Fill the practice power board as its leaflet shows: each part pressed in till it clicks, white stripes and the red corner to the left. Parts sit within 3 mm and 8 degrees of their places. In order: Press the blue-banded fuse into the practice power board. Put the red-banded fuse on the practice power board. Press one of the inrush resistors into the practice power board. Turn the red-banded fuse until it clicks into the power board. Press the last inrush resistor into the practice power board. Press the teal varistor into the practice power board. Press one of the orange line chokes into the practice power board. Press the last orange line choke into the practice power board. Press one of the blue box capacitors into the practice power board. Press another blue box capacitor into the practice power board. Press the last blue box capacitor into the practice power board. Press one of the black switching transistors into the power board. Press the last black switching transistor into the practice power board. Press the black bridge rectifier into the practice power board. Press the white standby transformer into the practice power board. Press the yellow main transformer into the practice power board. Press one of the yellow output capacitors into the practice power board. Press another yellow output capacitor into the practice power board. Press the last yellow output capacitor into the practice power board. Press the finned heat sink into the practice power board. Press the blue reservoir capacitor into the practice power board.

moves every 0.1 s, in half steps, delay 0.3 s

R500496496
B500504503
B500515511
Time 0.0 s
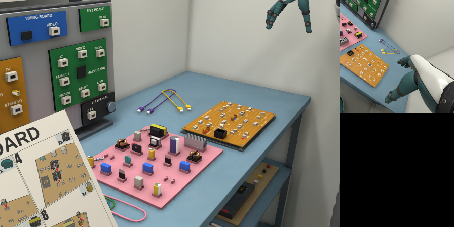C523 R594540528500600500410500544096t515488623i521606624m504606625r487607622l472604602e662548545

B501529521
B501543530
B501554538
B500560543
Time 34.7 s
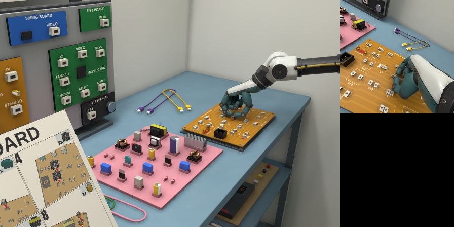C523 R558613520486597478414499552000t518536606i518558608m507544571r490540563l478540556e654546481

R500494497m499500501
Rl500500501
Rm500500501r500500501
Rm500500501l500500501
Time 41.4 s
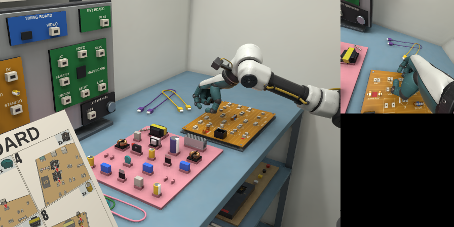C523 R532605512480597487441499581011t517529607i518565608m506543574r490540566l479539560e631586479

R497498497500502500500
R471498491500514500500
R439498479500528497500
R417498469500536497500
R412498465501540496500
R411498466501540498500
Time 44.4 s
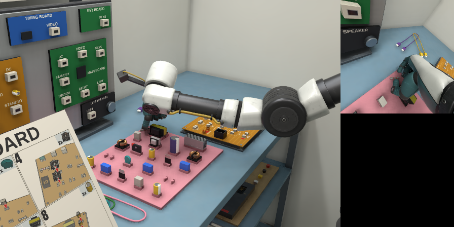C523 R487613498479598501507501600011t517529607i518565608m506543574r490540566l479539560e570573440

R503518497
R503508497
hold
hold
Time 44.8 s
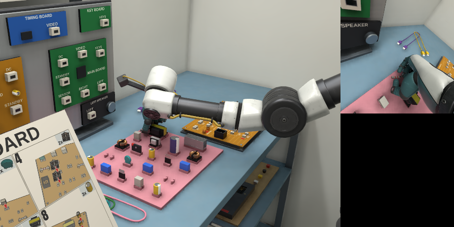C523 R487617498479598501507501600011t517529607i518565608m506543574r490540566l479539560e570573440

hold
R501498498t500505500i500495500
R501500498
hold
Ri501495500
Ri501495500
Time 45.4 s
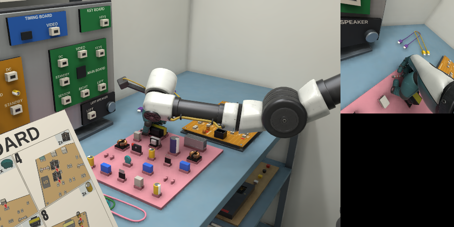C523 R487617498479598501507501600008t517530607i518564608m506543574r490540566l479539560e570573440

Rt500498500i501495500
Rt500497500i500495500
Ri500495500
Ri500495500
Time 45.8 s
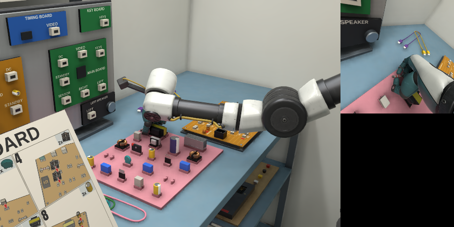C523 R487617498479598501507501600002t517533606i519558608m506543574r490540566l479539560e570573440

Rt500502499i500499499
R502498494t501506499i501497498m500500497r500500497l500500498
hold
Rt500504499m500500497l501500497
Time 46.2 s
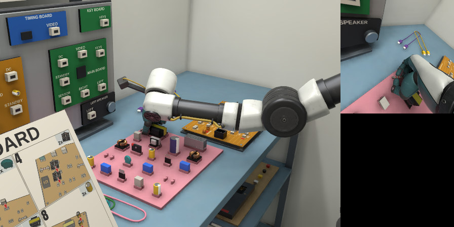C523 R487617498479598501507500600002t518531606i519553608m506543574r490540566l479539560e570573440

Rm500500497r500500497l501500497
Rm500500497
R503496500502500501500t500502500i500498500m500500497r500500497l500500498
Rm500500497r500501498l500501498
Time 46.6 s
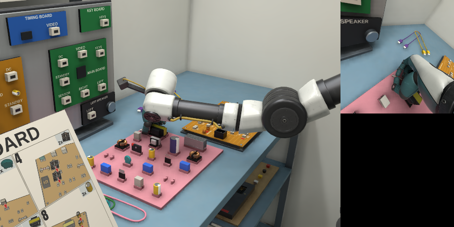C523 R487617498479598501507501600000t518535605i520552607m506543571r490540563l479539557e570573440

Ri500498499
hold
R503494497t500501500r500501500
R503490497m500500501l500500501
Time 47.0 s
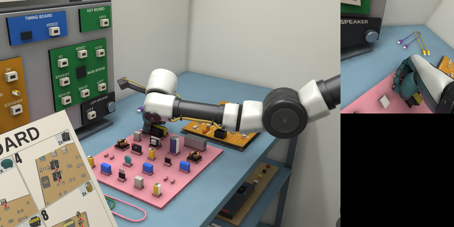C523 R487617498479598501507500600000t518535606i519552608m507543567r490540560l479540554e570574440

R501484498
R501480498t500502499i501497499
R501476498
R503478497
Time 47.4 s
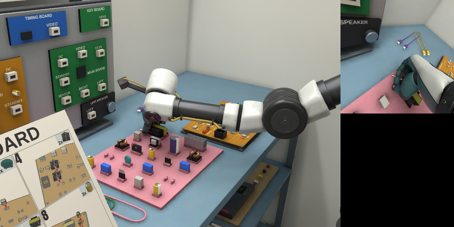C523 R487617498479598501507500600000t518535606i519552607m507543567r490541560l478540554e570574440

R503484497
hold
hold
hold
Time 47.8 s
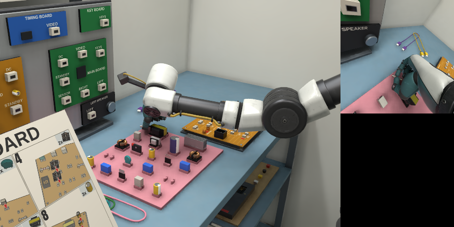C523 R487613498479598501507500600000t518535606i520551608m507543568r490541560l478540555e570573440

R504472498500498500500
R510450498499494502500
R528452498497482500500
R551476496497470500500
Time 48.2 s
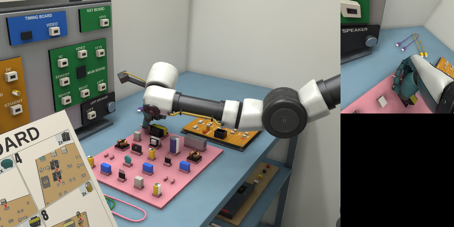C523 R488613498479598501507500600000t518535606i520551608m507543568r490541560l478540555e570574440

R562488498497462500500
R565492498496460499500
R564492496496460499500t500503499i500497498
R564496496496460499500l501500499
